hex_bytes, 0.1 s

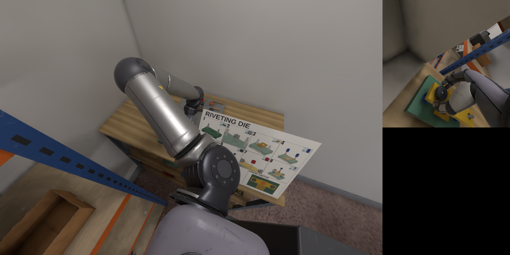R -21 552 347, 0 100 0, -54 0 -84, 38, tips 12 14 104, 20 64 105, 6 65 106, -8 34 55. Base. Head -67 55. Camera 649, 0 82 57, 100 0 0

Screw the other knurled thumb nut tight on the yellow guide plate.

7EB7DF7A3800801854827800800800800800800800800800800800800800800800800800
